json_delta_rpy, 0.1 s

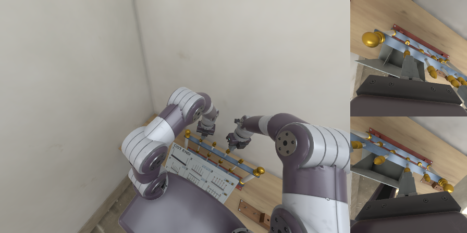R 437 -51 345, 1 0 -100, 60 -80 1, 0. L 436 115 315, 1 0 -100, 29 -96 1, 0. Base. Camera 5 43 970, 55 36 -75, 55 -84 0

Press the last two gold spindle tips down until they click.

{"right": {"position": {"x": -0.2, "y": -0.5, "z": -2.8}, "rotation": {"roll": 0.1, "pitch": -0.1, "yaw": 0.0}}, "left": {"position": {"x": -1.2, "y": -0.5, "z": -2.8}}}
